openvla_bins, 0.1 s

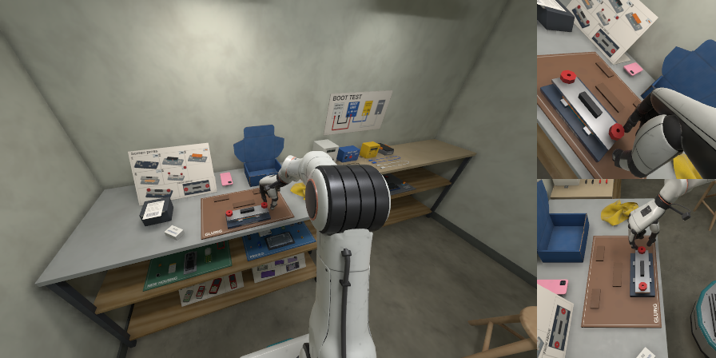R 1 121 903, 0 84 55, -57 -45 69, 21, tips 22 37 177, 22 97 178, 9 61 105, -14 57 94, -30 55 84. Camera 677, 0 -83 -55

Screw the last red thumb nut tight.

123 127 131 128 128 128 38 128 128 128 128 128 128 128 128 128 128 128 128 128 128 128
